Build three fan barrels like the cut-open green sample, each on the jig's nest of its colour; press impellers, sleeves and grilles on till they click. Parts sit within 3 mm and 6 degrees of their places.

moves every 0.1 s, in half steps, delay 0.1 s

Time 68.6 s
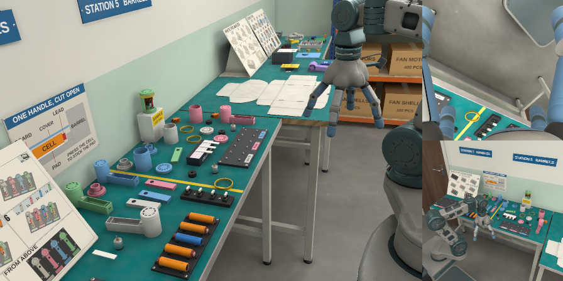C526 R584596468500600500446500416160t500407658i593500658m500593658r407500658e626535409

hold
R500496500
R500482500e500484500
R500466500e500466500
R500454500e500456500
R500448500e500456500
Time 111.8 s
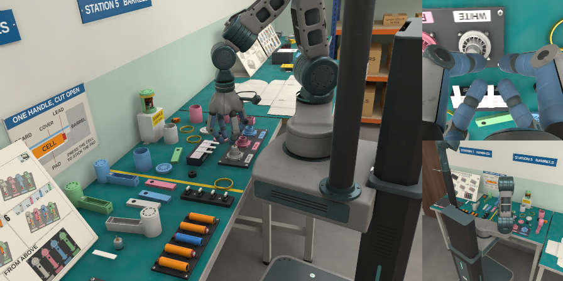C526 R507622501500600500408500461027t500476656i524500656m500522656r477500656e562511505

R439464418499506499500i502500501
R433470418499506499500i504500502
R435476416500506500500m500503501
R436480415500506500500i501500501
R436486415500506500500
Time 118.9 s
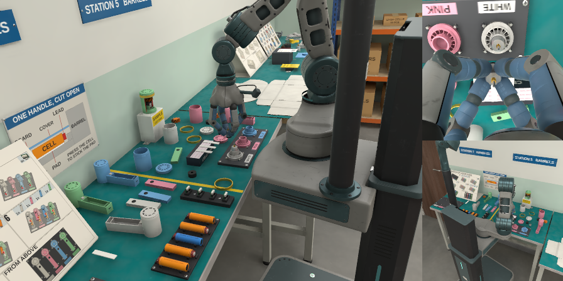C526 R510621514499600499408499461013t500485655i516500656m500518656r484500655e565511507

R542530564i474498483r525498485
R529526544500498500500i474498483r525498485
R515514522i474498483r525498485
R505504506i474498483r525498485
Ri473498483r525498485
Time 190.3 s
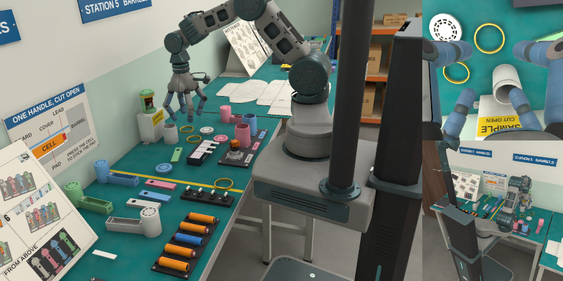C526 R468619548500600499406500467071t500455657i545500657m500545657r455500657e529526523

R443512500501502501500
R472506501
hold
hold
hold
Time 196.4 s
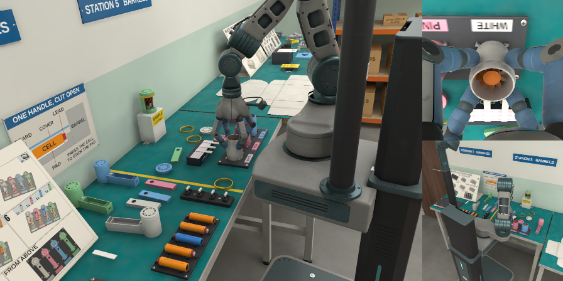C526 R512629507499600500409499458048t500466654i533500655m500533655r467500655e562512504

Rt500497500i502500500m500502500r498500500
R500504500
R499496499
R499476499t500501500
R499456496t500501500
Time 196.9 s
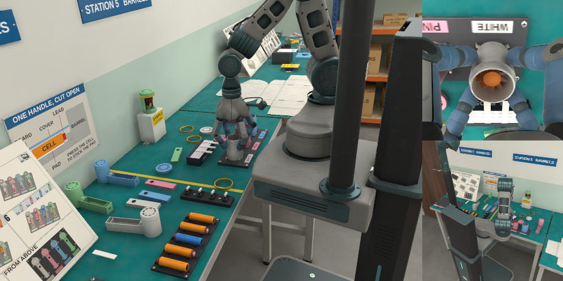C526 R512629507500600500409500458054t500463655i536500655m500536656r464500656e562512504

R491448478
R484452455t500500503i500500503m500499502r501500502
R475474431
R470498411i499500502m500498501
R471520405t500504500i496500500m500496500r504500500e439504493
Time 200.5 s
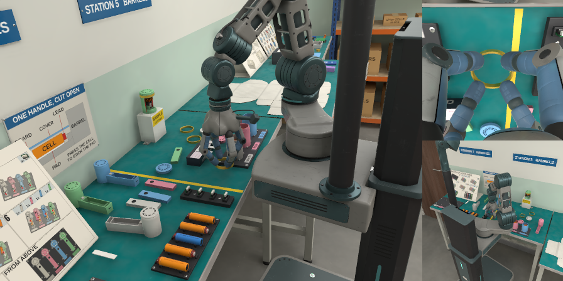C526 R503624477499600500409499459035t500473657i527500657m500526656r473500657e552511501

R527466595t500517492i475500487m500476488r525500487
R525484596t500518491i474500486m500475487r526500486
R525496590t500519491i472500486m500474486r527500486
R518506570
R513510547e509502492
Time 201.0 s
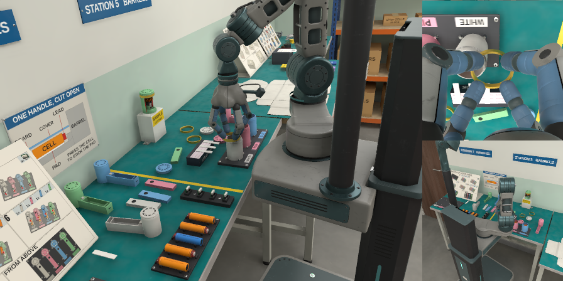C526 R510616501500600499409499459034t500473657i527500657m500526656r473500657e569509507

R506508524e503504492
hold
R499500501
hold
R501502499
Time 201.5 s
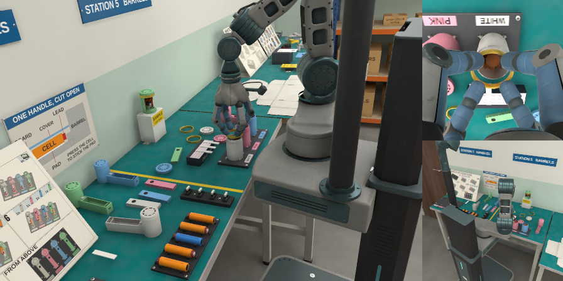C526 R512618507500600500409500459034t500473657i527500657m500526656r473500657e570510506

R499508499
R499514499
R499516499
R500516500
R500514500
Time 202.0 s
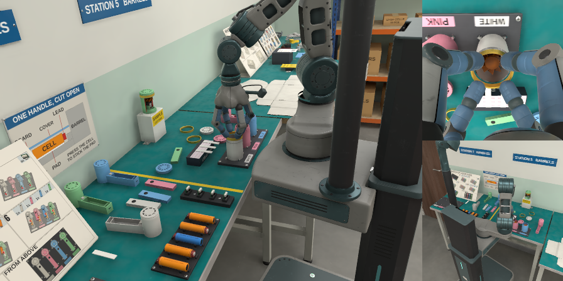C526 R512620507500600500409500459034t500473657i527500657m500526656r473500657e568510506

R500510500
hold
R500502500
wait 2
R500500500t500517492i475500487m500476488r525500487
Rt500507496i488500494m500489494r512500494
Rt500495500i504500500m500505500r496500500
Rt500491501i510500501m500510501r490500501
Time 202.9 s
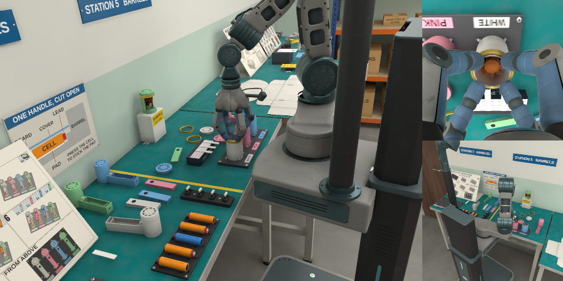C526 R512622507500600500409500459035t500473656i527500657m500526656r473500656e566510506

Rt500489501i512500501m500512501r489500501
R499496501i511500501m500509501r489500501
R496484504t500498500i504500500m500503500r496500500
R488472511t500504500i495500500m500496500r504500500
R469474531500502500500i495500500m500496500r504500500
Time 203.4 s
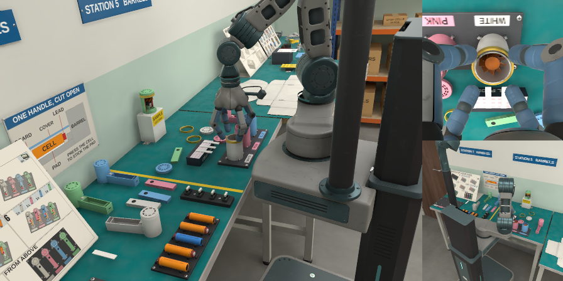C526 R511620507500600500409500459055t500462657i538500657m500537657r462500657e567510506

R448484550500504500500t500504500i495500500m500496500r504500500
R435496565500504500500i497500499r502500499
R430506572500506500500t500508497i488500496m500488496r512500496
R430516575500506500500t500503499i495500499m500495499r505500499
R430526575501506501500t500509497i485500495m500486495r514500495
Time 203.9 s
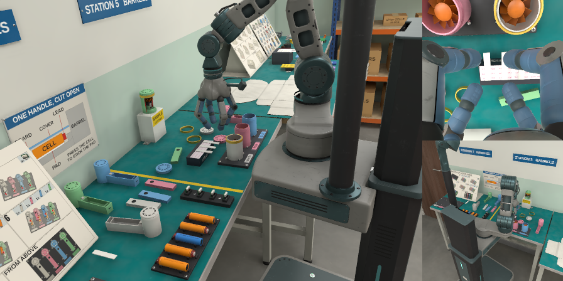C526 R497618522500600499407500462039t500471656i528500656m500528656r471500655e557512510

R431532573501504501500t500497502i506500502m500505502r496500502
R436536572501504501500t500496502
R440540568501506501500
R446540563e443540536
R460534548501504501500m500502501r498500501
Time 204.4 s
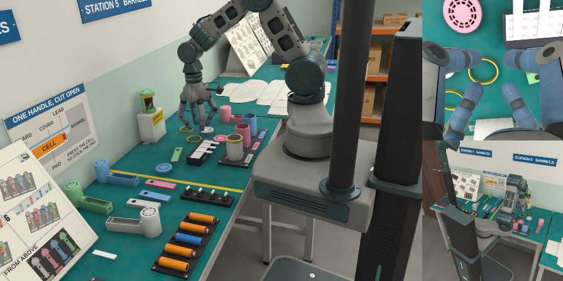C526 R481626540501600499406500466042t500469657i530500657m500530657r470500656e536519520

R473526533
R484514515
R494506505
hold
hold
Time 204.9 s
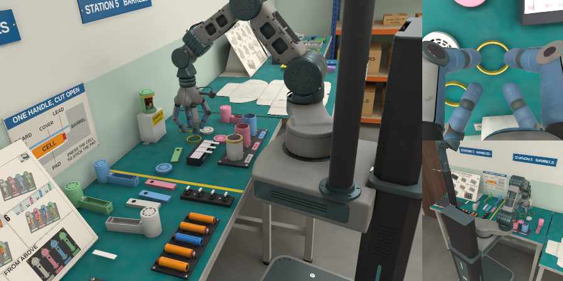C526 R475632548500600499405500468045t500468657i532500657m500532658r468500657e529525524

R501514499
R501528499503500500500
R500534500
R500530500
R500524500
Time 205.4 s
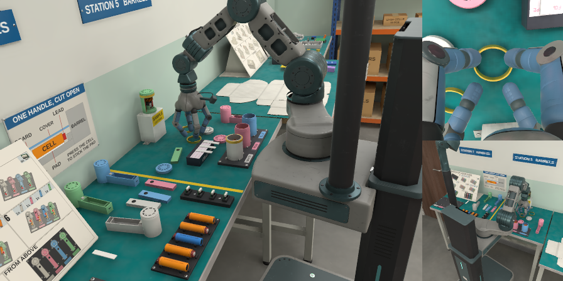C526 R475637548500600501405500468045t500468657i532500657m500532658r468500657e527527525

R501522499
R500516500
R500512500t500505500i496500500m500495500r505500500
R500508500r501500500
Rt500499500i501500500m500495500
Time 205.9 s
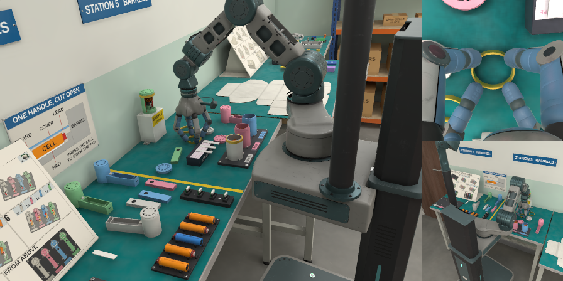C526 R475641548500600501405500468042t500469658i531500657m500531658r469500658e525528526

Rt500504498i495500498m500494498r506500498
Rt500512495i483500493m500483493r519500493
Rt500520491i472500487m500473486r529500486
Rt500519492i473500487m500472486r527500486
R503506500
R504488499m500472485
R510464496
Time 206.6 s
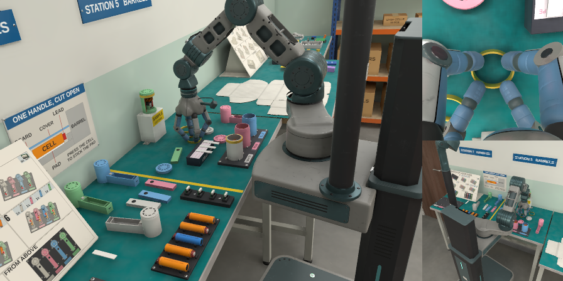C526 R475641547499600501405500468035t500473656i527500656m500527657r473500656e525528526

R523436490500498500500
R540422482500496500500
R558424474500494500500
R569434469499494499500
R579448466499494499500
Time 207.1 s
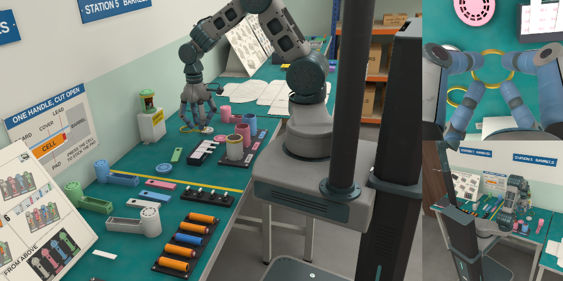C526 R483626544499600501406500465035t500473657i527500656m500527657r474500656e538519520

R588462463
R592474462499496499500
R592484462499494499500
R588494463499494499500
R582502466499496499500
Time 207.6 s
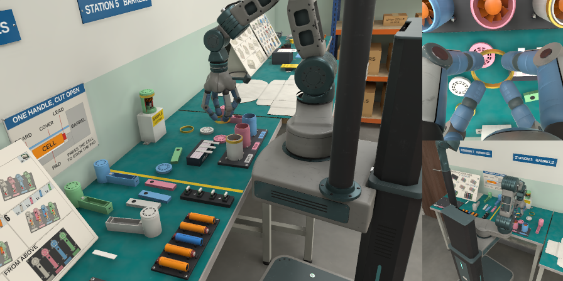C526 R505616534499600501408500461035t500473657i527500656m500527657r474500656e561511511

R565508473499496499500
R543510482
R522508491
hold
hold
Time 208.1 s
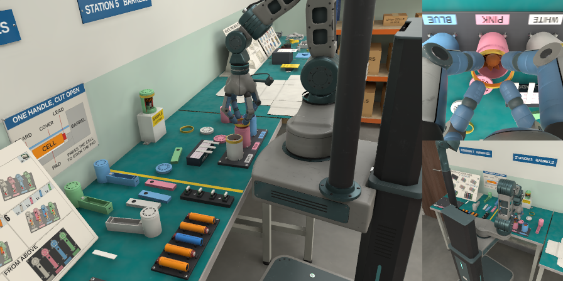C526 R520618528499600501409500459035t500473657i527500656m500527657r474500656e574510507

R500500500499500499500
R500500500
hold
R499508501
R499514501
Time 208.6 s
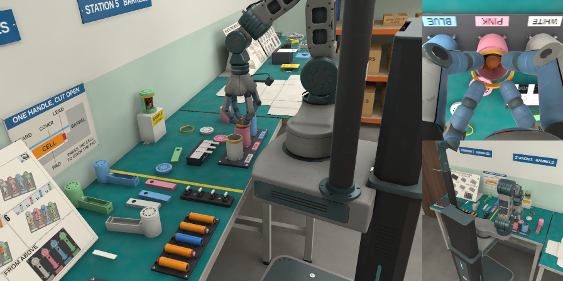C526 R520618528500600500409500459035t500473657i527500656m500527657r474500656e574510507

R500516500
R500514500
R500514500
R500512500
hold
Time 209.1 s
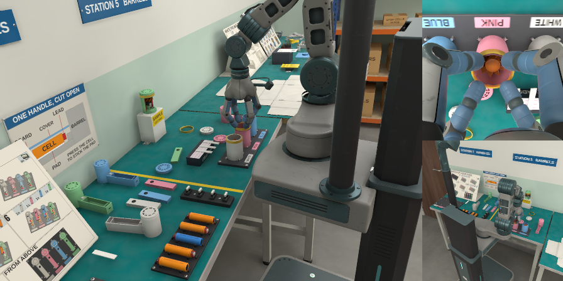C526 R520622528500600500409500459035t500473657i527500656m500527657r474500656e571510508

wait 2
R500500500t500516493i476500488m500475487r524500488
Rt500506497i489500495m500488494r511500495
Rt500495500i504500500m500504500r496500500
Rt500491501i509500501m500510501r490500501
Rt500489501i511500501m500512501r488500501
R499496501t500492501
